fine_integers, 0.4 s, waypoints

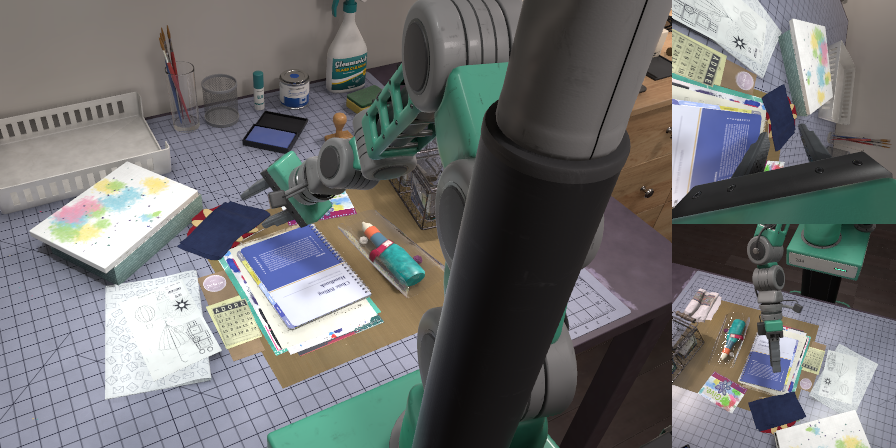R 628 8 885, 65 29 -70, 60 37 71, 50. Camera -202 325 1624, 65 -37 -66, -46 -89 4
62775,833,88462,12766,21955,8615,5010

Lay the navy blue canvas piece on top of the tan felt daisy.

62691,738,88894,12774,21990,8619,5010
